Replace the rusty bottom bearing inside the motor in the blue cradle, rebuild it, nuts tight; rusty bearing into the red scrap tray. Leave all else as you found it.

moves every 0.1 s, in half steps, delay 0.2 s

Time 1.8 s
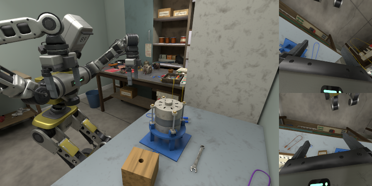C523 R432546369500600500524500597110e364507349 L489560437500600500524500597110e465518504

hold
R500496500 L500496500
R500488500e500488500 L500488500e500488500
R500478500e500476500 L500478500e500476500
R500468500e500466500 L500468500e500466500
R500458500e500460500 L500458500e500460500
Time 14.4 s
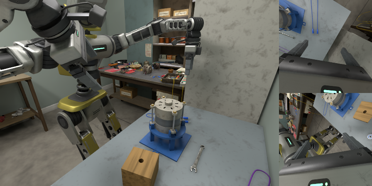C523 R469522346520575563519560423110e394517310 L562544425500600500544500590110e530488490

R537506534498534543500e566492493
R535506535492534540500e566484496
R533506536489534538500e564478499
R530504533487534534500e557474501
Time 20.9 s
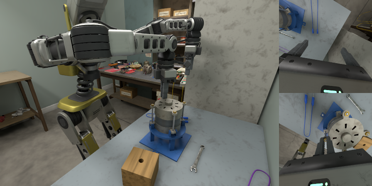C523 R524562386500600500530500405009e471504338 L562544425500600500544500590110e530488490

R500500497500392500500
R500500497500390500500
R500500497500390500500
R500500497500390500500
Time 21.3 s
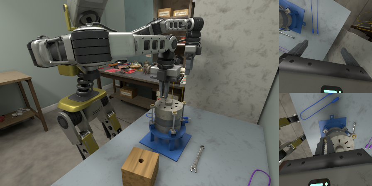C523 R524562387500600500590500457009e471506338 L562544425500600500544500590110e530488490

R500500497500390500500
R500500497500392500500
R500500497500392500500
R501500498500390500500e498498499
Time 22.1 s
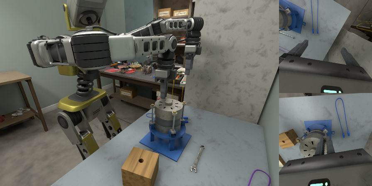C523 R524562387500600500535500594009e471508338 L562544425500600500544500590110e530488490

R501500498498398499500
R501500498500436500500
R501500498500476500500
hold
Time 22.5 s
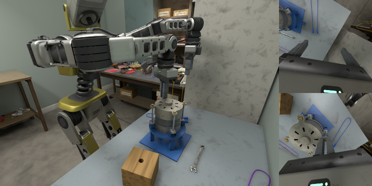C523 R524562386500600500457500590009e471509338 L562544425500600500544500590110e530488490

hold
R501500498498502499510
hold
hold
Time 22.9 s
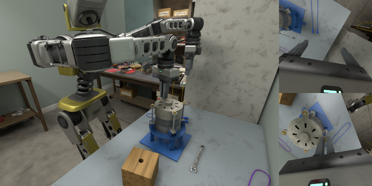C523 R524562386499600500448500585009e471509338 L562544425500600500544500590110e530488490

hold
R499500502500508500500
R500500500500548500500
R500500500500592500500
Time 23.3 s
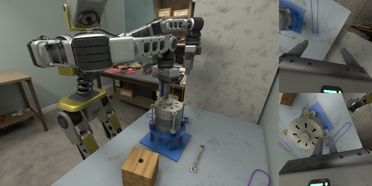C523 R524562386500600499449500586019e471509338 L562544425500600500544500590110e530488490

R500500500501612498500
R500500500501616498500
R500500500500616500500e498492499
R502500501502616501500
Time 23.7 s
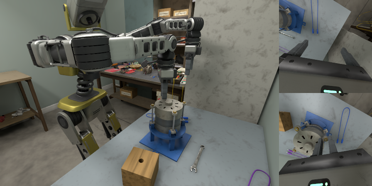C523 R524562386500600500514500599019e471509338 L562544425500600500544500590110e530488490

R502500501500616500500
R500500500500616500500
R500498500500614500500e499488502
R500500500500614500500
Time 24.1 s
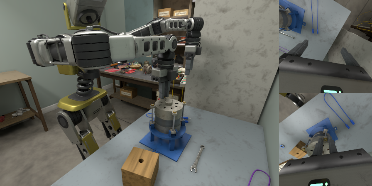C523 R524562386500600500585500553019e471507338 L562544425500600500544500590110e530487490

R500500500500616500500
R500500500501616498500
R500500500500616500500
R500500500500616500500
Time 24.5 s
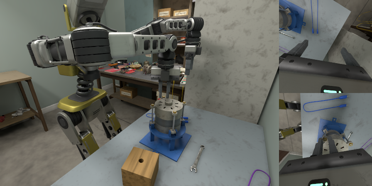C523 R524562386500600500595500469019e471506338 L562544425500600500544500590110e530488490

R500500500500616500500
R500500500500616500500
R500500500500616500500
R499500502500614500500
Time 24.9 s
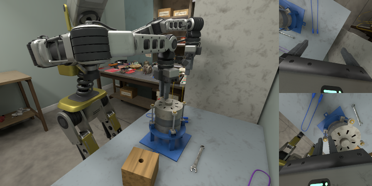C523 R524562386500600500538500407019e471505338 L562544425500600500544500590110e530488490

R500500500500614500500e499486502
R500500500500616500500
R500498500500616500500
R500500500500616500500
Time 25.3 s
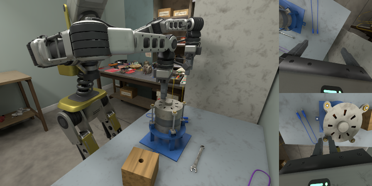C523 R524562386500600500454500411019e471503338 L562544425500600500544500590110e530488490

R500500500500616500500
R500500500500608500481
R500500500500568500500
hold
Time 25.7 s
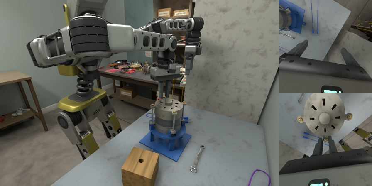C523 R524562386500600500402500478019e470501339 L562544425500600500544500590110e530488490

hold
R500500500500492500500
R500500500500452500500
R500500500500408500500
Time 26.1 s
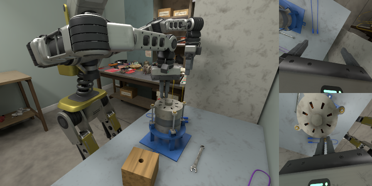C523 R524562386500600500400500497009e470500339 L562544425500600500544500590110e530488490

R500500500500388500500
R500500500500384500500
R500500500500384500500
R500500500500384500500
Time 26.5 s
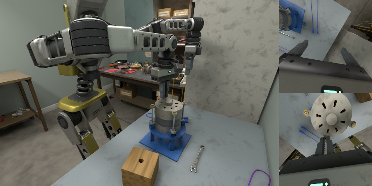C523 R524562386500600500424500435009e471502339 L562544425500600500544500590110e530488490

R498500499500384500500
R498500499500384500500
R498500499500386500500e500500500
R498500499500386500500
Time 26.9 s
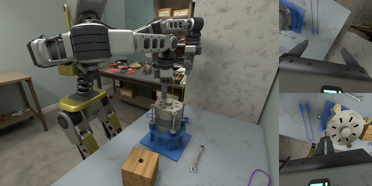C523 R525562386500600500501500400009e471504338 L562544425500600500544500590110e530488490

R498500499500384500500
R500500497500384500500
R500500497500384500500
R500500497500384500500
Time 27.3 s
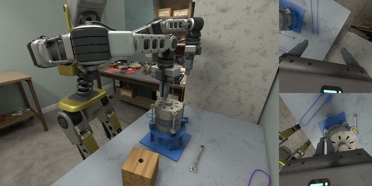C523 R524562387500600500577500436009e471505338 L562544425500600500544500590110e530488490

R500500497500384500500
R500500497498386499500
R500500497498386499500
R500500497500384500500
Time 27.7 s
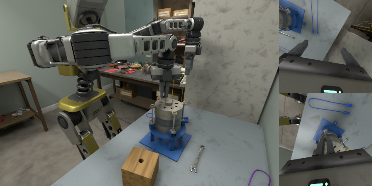C523 R524562387500600500598500518009e471507338 L562544425500600500544500590110e530488490

R500500497500384500500
R503500497500384500500
R501500498500384500500e500498500
R501500498498386499500
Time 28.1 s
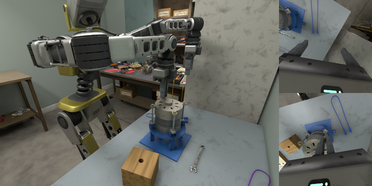C523 R524562387500600500549500587009e471508338 L562544425500600500544500590110e530488490

R501500498498386499500
R501500498500392500500
R501500498500432500500
R501500498500476500500
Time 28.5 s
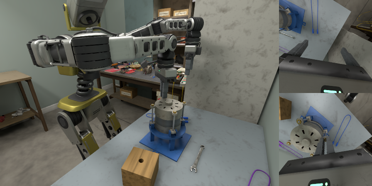C523 R524562386500600500476500597009e471508338 L562544425500600500544500590110e530488490

hold
hold
R501500498500500500510
hold
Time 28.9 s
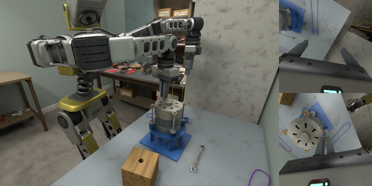C523 R524562386500600500448500585009e471509338 L562544425500600500544500590110e530488490

hold
hold
R500500503500510500500
R500500503500550500500
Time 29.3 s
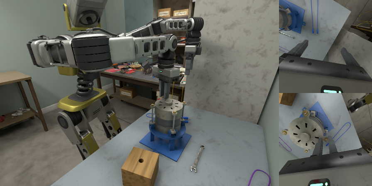C523 R524562386500600500448500585019e471509338 L562544425500600500544500590110e530488490

R500500500500592500500
R500500500500610500500
R500500500500614500500
R500500500500616500500
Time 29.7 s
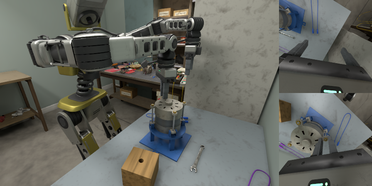C523 R524562386500600500492500600019e471508338 L562544425500600500544500590110e530488490

R500500500500616500500e498492499
R500500500500616500500
R500500500500616500500
R500500500500616500500
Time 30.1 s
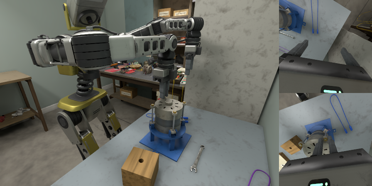C523 R524562386500600500563500578019e471508338 L562544425500600500544500590110e530487490

R500500500500616500500
R500500500500616500500e500488503
R500500500500616500500
R500500500500616500500
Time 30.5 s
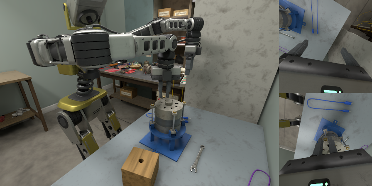C523 R524562386500600500600500491019e471507338 L562544425500600500544500590110e530487490

R500500500500614500500
R500500500500614500500
R500500500500616500500
R500500500500616500500
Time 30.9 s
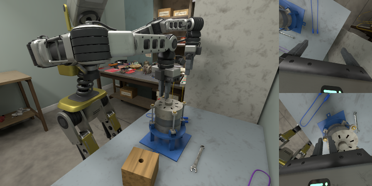C523 R524562386500600500566500425019e471505338 L562544425500600500544500590110e530488490

R500500500500616500500
R500500500500616500500
R500500500500616500500
R500500500500616500500
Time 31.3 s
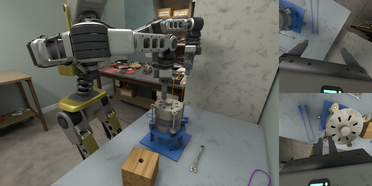C523 R524562386500600500473500404019e471504338 L562544425500600500544500590110e530488490

R500500500500616500500e500486503
R500500500500614500500
R500500500500606500481
R500500500500568500500
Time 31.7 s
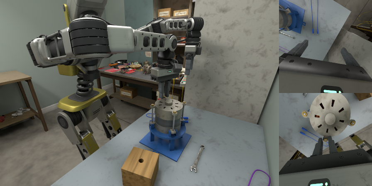C523 R524562386500600500409500458019e470502338 L562544425500600500544500590110e530488490

hold
R502500501500504500500
R502500501500492500500
R502500501500452500500
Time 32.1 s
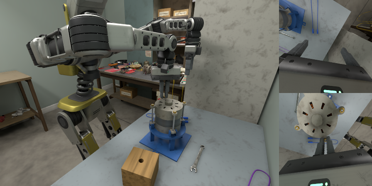C523 R524562386500600500400500498009e470500339 L562544425500600500544500590110e530488490

R500500500500408500500
R500500500500386500500
R500500500500384500500
R500500500500384500500
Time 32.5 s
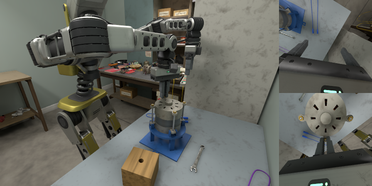C523 R524562386500600500407500464009e470501339 L562544425500600500544500590110e530488490

R500500500500384500500
R500500500500384500500
R498500499500384500500
R498500499500386500500
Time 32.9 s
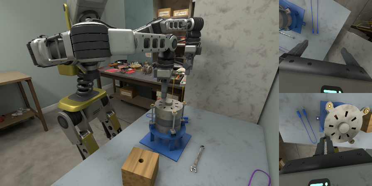C523 R525562386500600500479500402009e471503338 L562544425500600500544500590110e530488490

R498500499500386500500
R498500499500384500500e500500500
R500500497500384500500
R500500497500384500500
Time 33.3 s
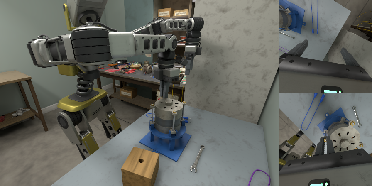C523 R525562387500600500561500421009e471505338 L562544425500600500544500590110e530488490

R500500497498384499500
R500500497498384499500
R500500497500384500500
R501500496500386500500
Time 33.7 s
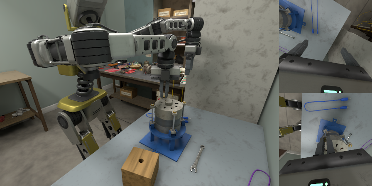C523 R524562387500600500600500496009e471506338 L562544425500600500544500590110e530488490

R501500496500386500500
R503500497498384499500
R503500497498384499500
R503500497498384499500
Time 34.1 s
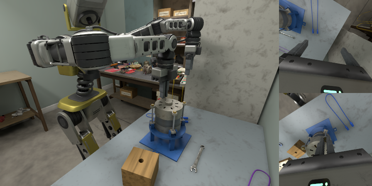C523 R524562387500600501575500566009e471508338 L562544425500600500544500590110e530488490

R503500497500386500500
R503500497500386500500
R504500498498392499500
R503500500500432497500
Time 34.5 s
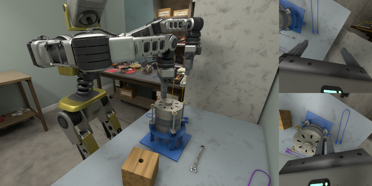C523 R524562386499600500487500599009e471509338 L562544425500600500544500590110e530488490

R503500500501476498500
hold
hold
R503500500498500499510
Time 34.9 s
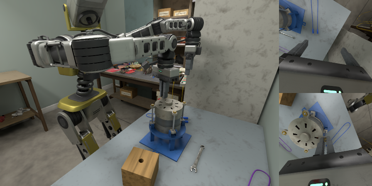C523 R524562386500600500448500585009e471509338 L562544425500600500544500590110e530488490

hold
hold
hold
R500500500500510500500
R500500500500550500500e497494497
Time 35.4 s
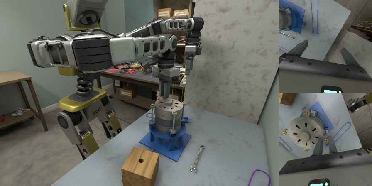C523 R524562386500600500448500585019e471509338 L562544425500600500544500590110e530488490

R500500500500592500500
R500500500500610500500
R500500500500614500500
R500500500501616498500
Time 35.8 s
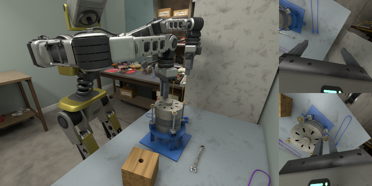C523 R524562386500600499481501598019e471508338 L562544425500600500544500590110e530488490

R499500502501616498500
R500500500500616500500e499488502
R500500500502616501500
R500498500500616500500
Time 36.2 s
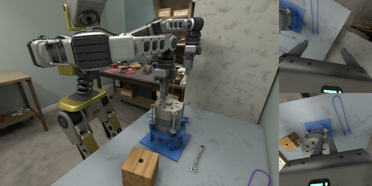C523 R524562386500600500563500578019e471508338 L562544425500600500544500590110e530488490

R500498500500616500500
R500500500500616500500
R500500500500616500500
R500500500500616500500
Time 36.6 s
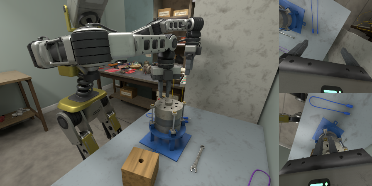C523 R524562386500600500600500502019e471506338 L562544425500600500544500590110e530488490

R500500500500616500500
R500502500500616500500
R500502500500614500500
R500500500500614500500
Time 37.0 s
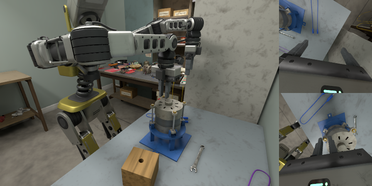C523 R524562386500600500565500424019e471505338 L562544425500600500544500590110e530488490

R500498500500616500500
R500500500500616500500
R500500500500616500500
R500500500500616500500e500482503
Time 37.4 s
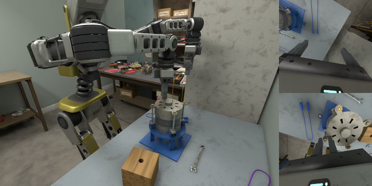C523 R524562386500600500484500401019e471504338 L562544425500600500544500590110e530488490

R500500500500616500500
R500500500500616500500
R500500500500608500481
R500500500500566500500
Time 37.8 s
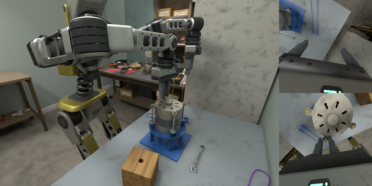C523 R524562386500600500420500440019e470501339 L562544425500600500544500590110e530488490

R499500502500524500500
hold
R502500501500492500500
R502500501500450500500
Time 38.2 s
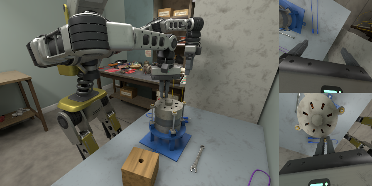C523 R524562386500600500400500498009e470500339 L562544425500600500544500590110e530488490

R502500501500406500500
R500500500500388500500
R500500500500384500500
R500500500500384500500
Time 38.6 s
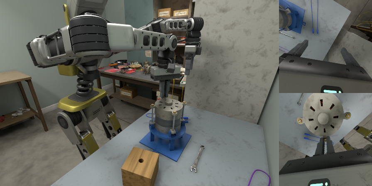C523 R524562386500600500407500464009e470501339 L562544425500600500544500590110e530488490

R500500500500384500500
R500500500500384500500
R498500499500384500500
R498500499500384500500
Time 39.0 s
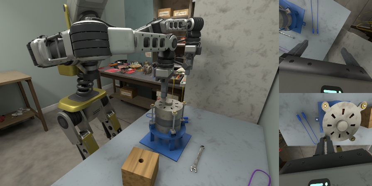C523 R525562386500600500468500405009e471503338 L562544425500600500544500590110e530488490

R498500499500386500500
R498500499500386500500
R500500497499384502500
R500500497499384502500
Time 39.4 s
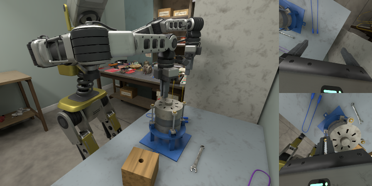C523 R525562387500600500552500415009e471505338 L562544425500600500544500590110e530488490

R500500497500384500500e498498499
R500500497500384500500
R501500496498384499500
R501500496498386499500
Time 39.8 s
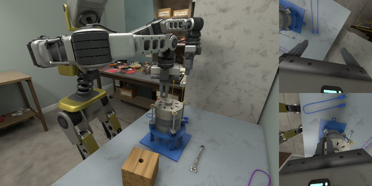C523 R524562387500600500599500485009e471506338 L562544425500600500544500590110e530488490

R501500496500386500500
R503500497500384500500
R503500497498384499500
R503500497498386499500
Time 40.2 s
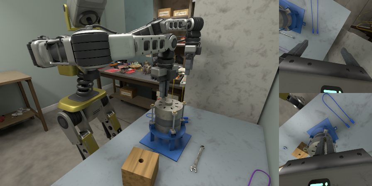C523 R524561387500600500582500558009e471507338 L562544425500600500544500590110e530488490

R503500497500386500500
R503500497500384500500
R504500498501392498500
R503500500501432498500
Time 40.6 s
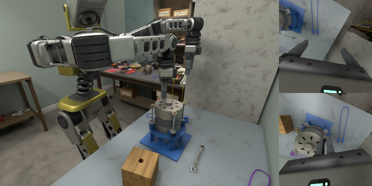C523 R524561386499600500498500600009e471508338 L562544425500600500544500590110e530488490

hold
R503500500
hold
R503500500498500499510
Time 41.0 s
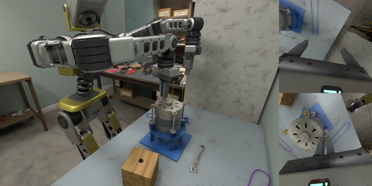C523 R524561386499600500448500585009e471509338 L562544425500600500544500590110e530488490

hold
hold
hold
R500500500500510500500
